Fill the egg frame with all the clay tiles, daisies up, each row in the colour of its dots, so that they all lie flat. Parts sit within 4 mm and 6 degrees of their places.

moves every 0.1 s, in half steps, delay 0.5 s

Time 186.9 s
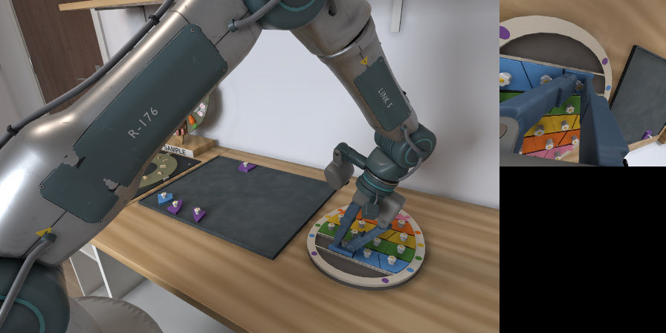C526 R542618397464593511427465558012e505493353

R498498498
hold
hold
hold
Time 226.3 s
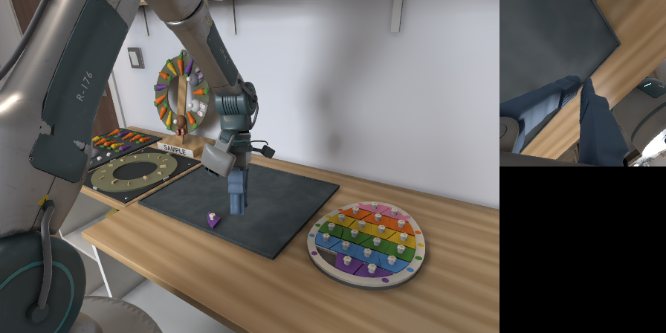C526 R487609417495595470484469406007e464480374

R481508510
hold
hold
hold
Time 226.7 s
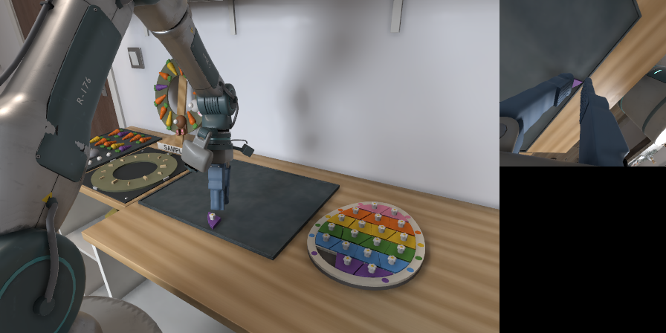C526 R473611426493594466481466408017e459484380

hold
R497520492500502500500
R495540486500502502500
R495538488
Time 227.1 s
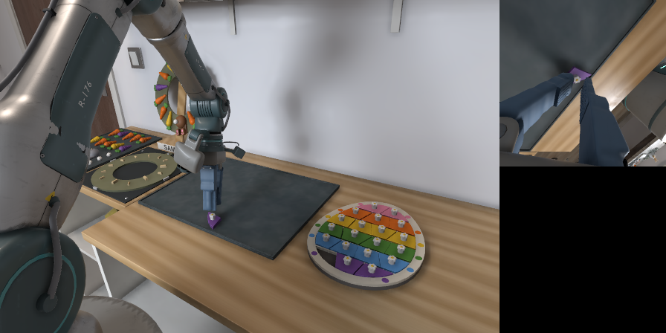C526 R470613429493594466480465408017e456487383

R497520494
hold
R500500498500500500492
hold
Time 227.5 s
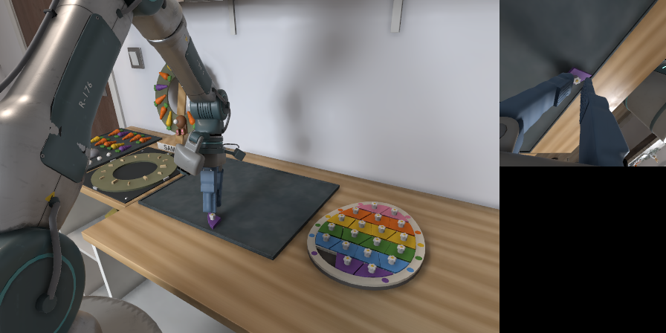C526 R469616428493594466480465409017e457487384

hold
hold
R498494498
R498478498502500500495
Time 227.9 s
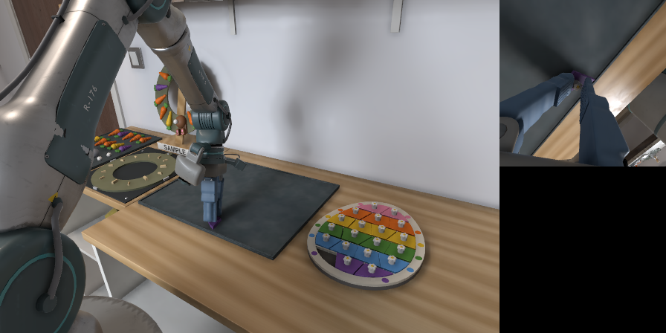C526 R469620427492594466480465408017e457490386

R502460496502500500504
R520454484
R547460467502498498500
R579470448502496498500
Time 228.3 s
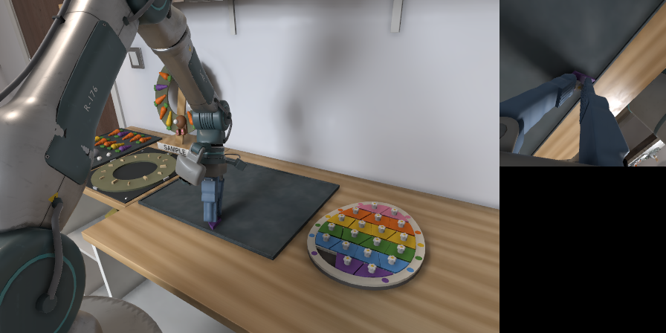C526 R469620427492594466480465409013e458490386

R600474435504494498500
R611482428504494498500
R613488426506494497500
R613492426506494497500
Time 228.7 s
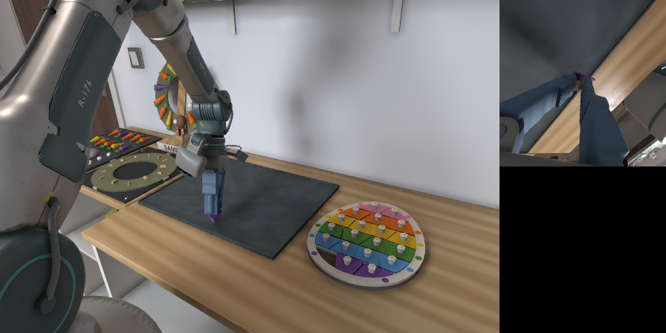C526 R472613426492594467480466408013e458486382

R613492426506494495500
R613496426504494496500
R611498428504494496500
R600506435504494498500
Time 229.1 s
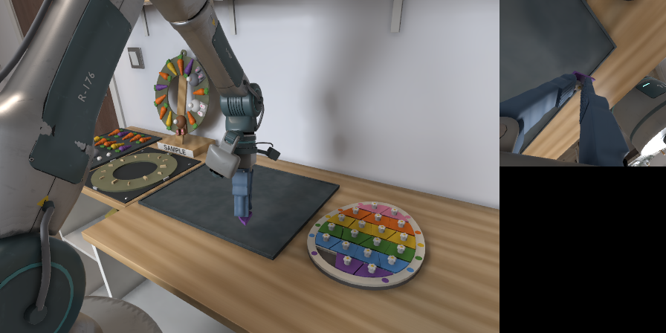C526 R493609413493595470483469406013e466480373

R583512445504496498500
R558516462502496498500
R536514476
R515508488
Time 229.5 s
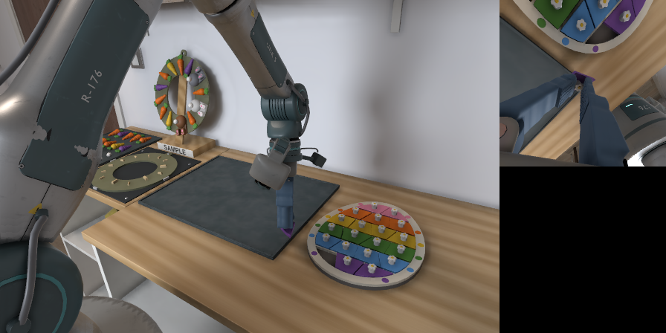C526 R516609399495596473487473405013e476478364

R506502495
R500498498502500498500
R500498498
hold
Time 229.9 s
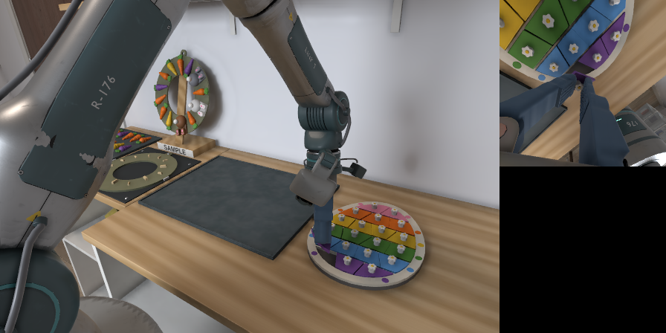C526 R531611389496597476489475404013e486480359

hold
hold
R496512498500498502500
R496524498502498504500
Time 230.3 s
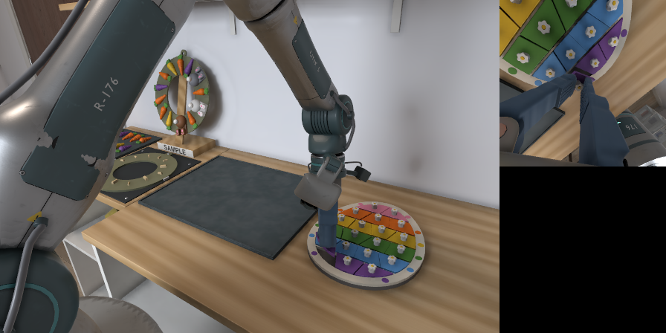C526 R533613389497597476489476404013e487480359

R498524498
R498514498
R499506494
R501502492
R501500492495500494500
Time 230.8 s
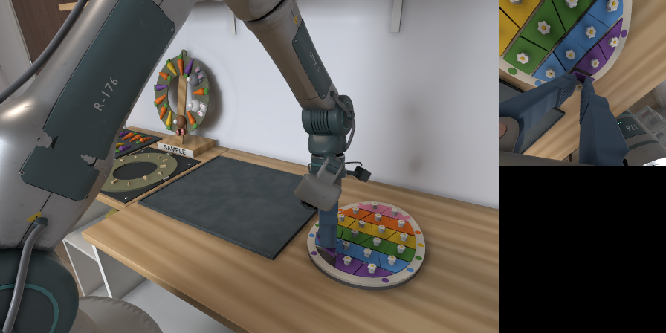C526 R533613389497597476490476404013e487481359

R500502496493500491500
R498502496493500493500
R497502494496500498500
R499502494489500507500
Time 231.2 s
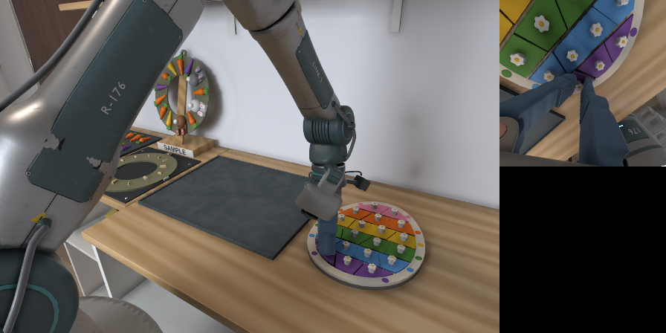C526 R533618389496597477490476403013e489483360

R500504498481500514500
R498504502483500512500
R498502500492500505510
R496498498500500500504
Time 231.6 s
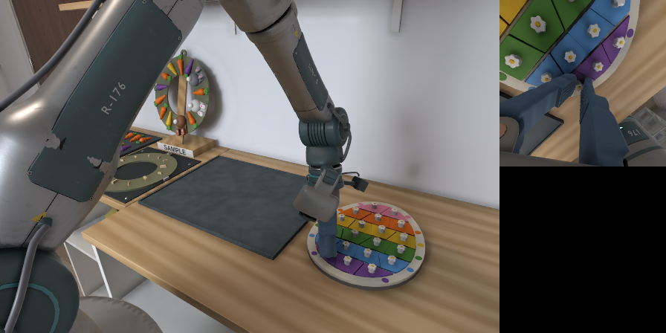C526 R533618388500596473489474404013e489483361

R498498496
hold
hold
hold
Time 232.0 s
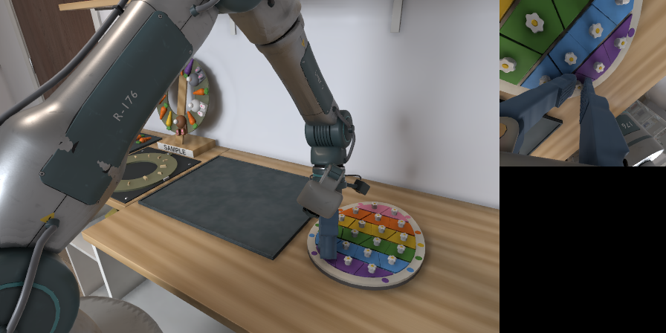C526 R533620388494593464492463407013e491489365

hold
hold
hold
R498482498
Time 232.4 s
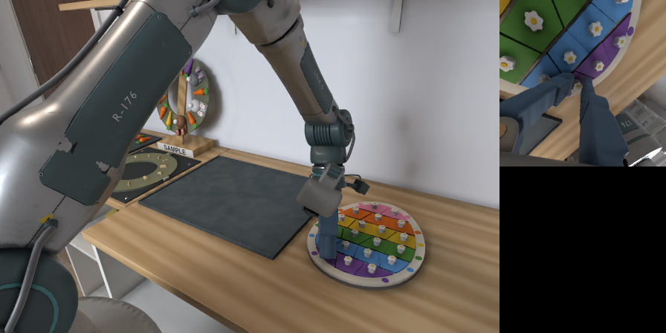C526 R533619388494593464491463407016e491489365

R496462498
R484436498
R467422495500500500540
R441418496500500500540
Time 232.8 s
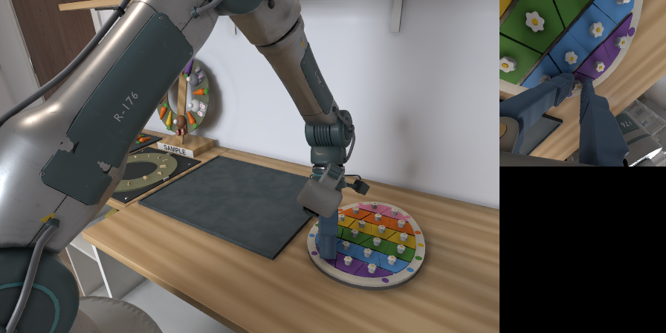C526 R533619388494593464492463407016e491489365

R419424496500500500540
R403432496500500500540
R397442495500502500530
R397456495
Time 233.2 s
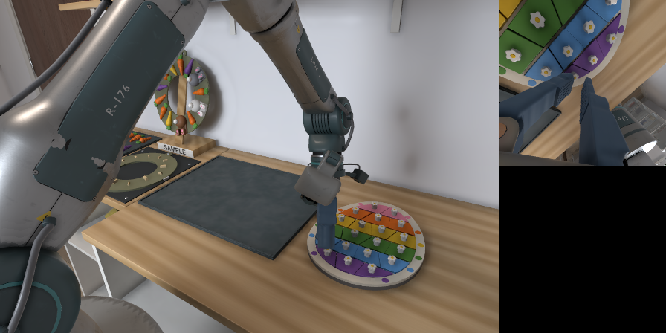C526 R531611388494593464492463407017e489485363

R403466494
R421476496
R445482498
R472490497
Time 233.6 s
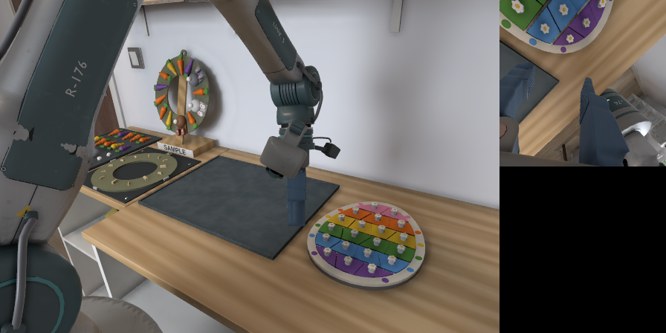C526 R515596387495593464492464407086e476472356

hold
R498498498500500502500
hold
hold
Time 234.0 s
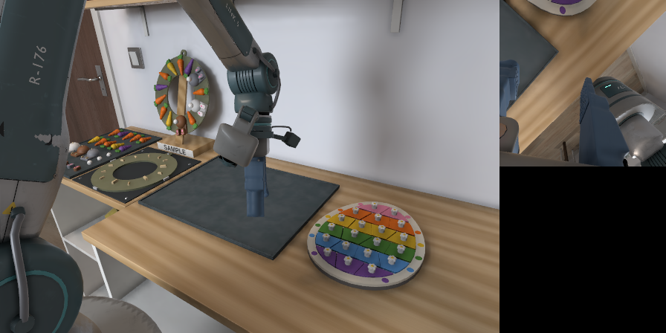C526 R497590386495593464491464407090e463465351

hold
hold
hold
hold
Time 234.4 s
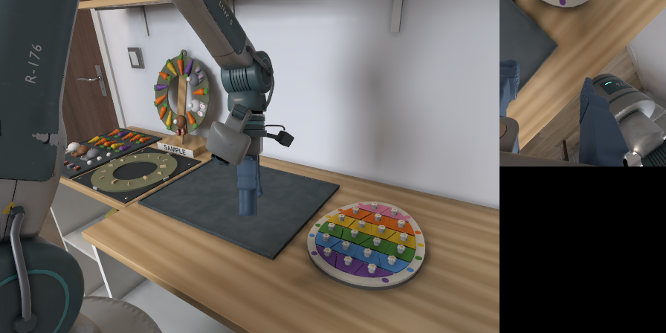C526 R495589386494593464491463407090e462464350

hold
hold
hold
hold
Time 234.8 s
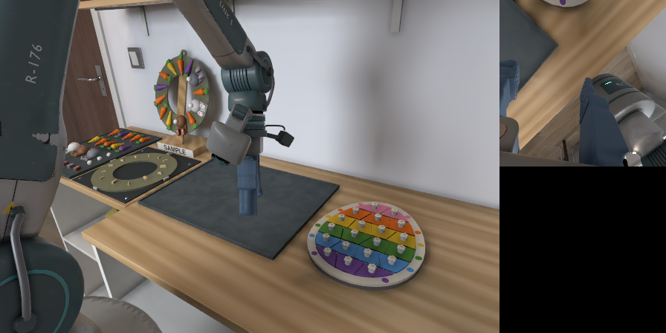C526 R495589386494593464491463407090e462464350

hold
hold
hold
hold
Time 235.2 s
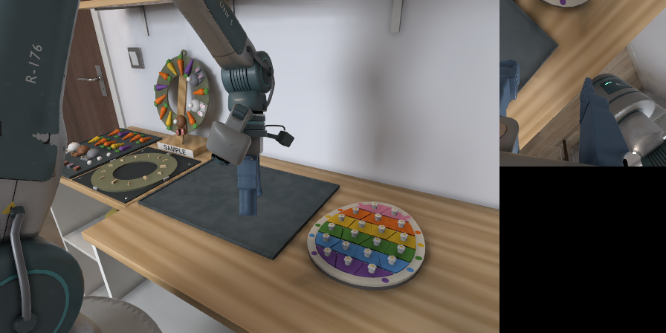C526 R495589386494593464491463407090e462464350

done
